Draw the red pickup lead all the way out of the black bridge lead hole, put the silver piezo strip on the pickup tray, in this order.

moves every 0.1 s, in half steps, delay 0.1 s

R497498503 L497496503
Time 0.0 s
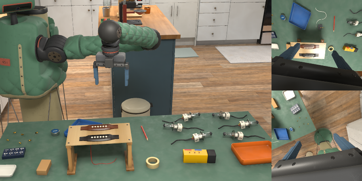C525 R334614583500600500401500510110e210577602 L477632551500600500599500490110e519616664

L497498503498502499500
L496500502497504500493
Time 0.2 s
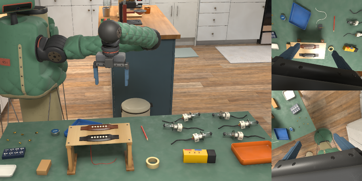C525 R334614583500600500401500510110e210577602 L477632551500600500599500489110e519616664

L493506502493514499500e503520497
L489514504485526496483
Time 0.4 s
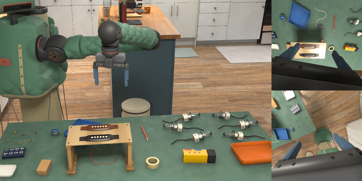C525 R334614583500600500401500510110e210577602 L477633551500600499599500487110e519617664

L486526504478542492500e510554510
L482532503470556489489e512566520
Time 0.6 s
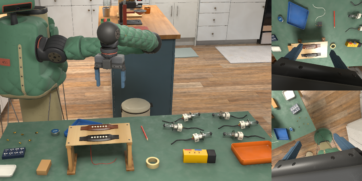C525 R334614583500600500401500510110e211577602 L476635551502600493597497476093e520621665

L479542504467564483500e513570531
L476544504465566479489
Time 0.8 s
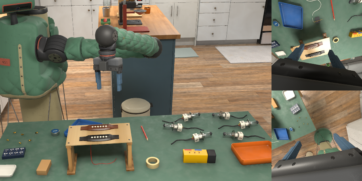C525 R334614583500600500401500510110e211576602 L474639551503598481589488456082e522628668

L473544504466568475500
L473542504466568469489
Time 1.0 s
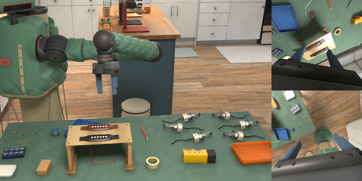C525 R334614583500600500401500510110e210577602 L471645551505594468574475438071e523636672

L475542503465566464500
L475542503466562462488
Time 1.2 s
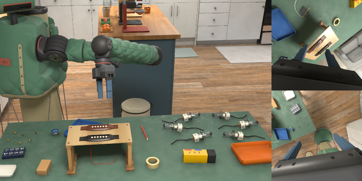C525 R334614583500600500401500510110e210577602 L469649552506589455553459426060e524643677

L473542504467560458500
L475540505467558452489
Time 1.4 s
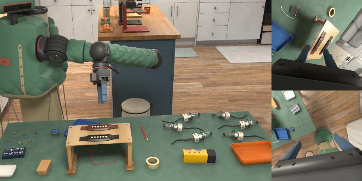C525 R334614583500600500401500510110e210577602 L466654552507582443529443423048e524650683

L475540505468554448500
L474540507468550445491e492552551
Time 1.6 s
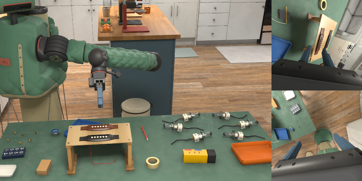C525 R334614583500600500401500510110e210577602 L464659552508573432501431427037e524656689

L474540507468546441500e492548551
L474538507468542438495e494536552
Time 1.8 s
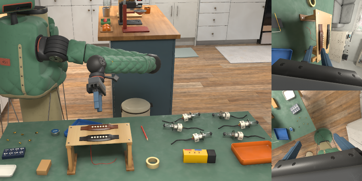C525 R334614583500600500401500510110e210577602 L461663552509562422475426438028e523662695

L475540505468538435500e494528549
L475538505468534432500e493520541
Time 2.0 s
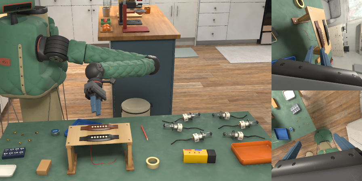C525 R334614583500600500401500510110e211577602 L459668553510551415449429452023e522666700

L477538502467530429500e495512532
L484534495470524429500e499506517
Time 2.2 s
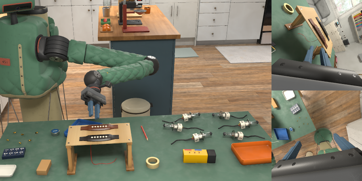C525 R334614583500600500401500510110e211577602 L456672553511538408427440467023e521669705

L489532486469520428500e502484494
L494526479472514430500e513450475
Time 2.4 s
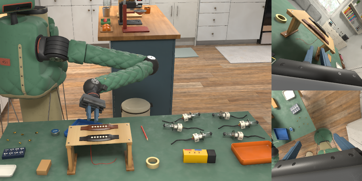C525 R334614583500600500401500510110e211577602 L455676552511525404411459479023e521670708

L496524479475510438500e516432459
L498516480478506451500e515432450
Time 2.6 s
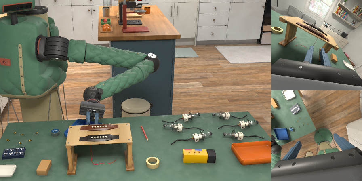C525 R334614583500600500401500510110e211577602 L454680549511512401403480487023e522666706

L497508487485504467500e508450455
L498502493491502482500e507466469
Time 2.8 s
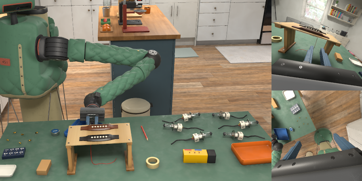C525 R334614583500600500401500510110e211577602 L454682547510504401401495490023e523659702

L500496497496500492500
hold
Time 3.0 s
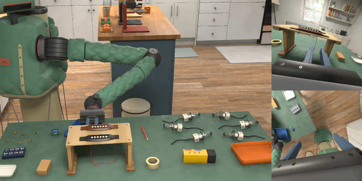C525 R334614583500600500401500510110e211577602 L454682547509501400400500491023e524655700

hold
hold
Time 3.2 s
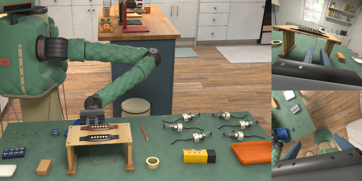C525 R334614583500600500401500511110e211577602 L454682546510501400400500490023e524655699

hold
L497496503
L496494505
hold
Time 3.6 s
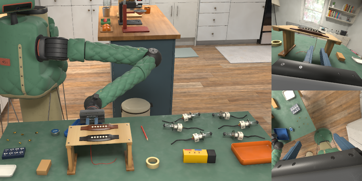C525 R334614583500600500401500510110e211577602 L454682546510501400400500490023e524655699

hold
hold
L500500487e503484471
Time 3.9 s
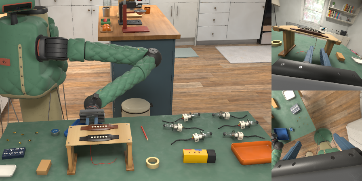C525 R334614583500600500401500510110e211577602 L454682547510501400400500490023e524655699

L503508468e505468447
L503516448503500500500e503454420
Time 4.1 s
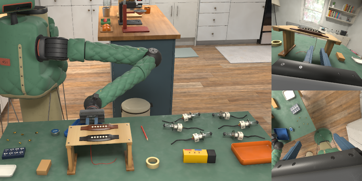C525 R334614583500600500401500510110e211577602 L454682546510501400400500490023e524654698

L505520434e501454408
L504520429503500500500e496464404
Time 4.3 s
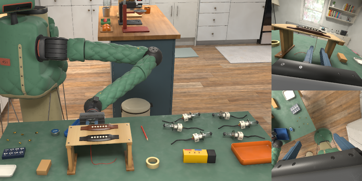C525 R334614583500600500401500510110e211577602 L455684540510502400400500490023e524649691

L506514427
L506508427
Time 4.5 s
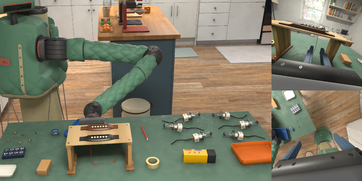C525 R334614582500600500401500510110e211577602 L455687533510502400400500490023e524646682

L506502430
L505498440
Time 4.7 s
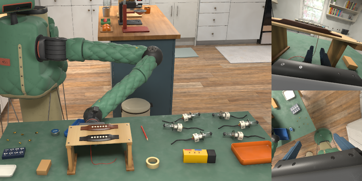C525 R334614583500600500401500510110e211577602 L456688525509503400400500491023e523644674

L504496454
L502496473
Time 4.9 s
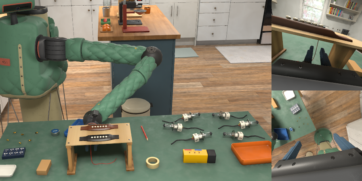C525 R334614583500600500401500510110e211577602 L457689517509503400400500491023e522642667

L500496484
hold
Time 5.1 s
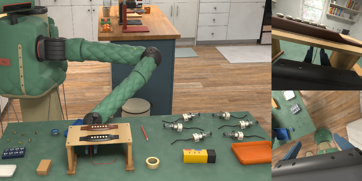C525 R334614583500600500401500510110e211577602 L457689514509503400400500491023e521641664

hold
L499496502500500500477
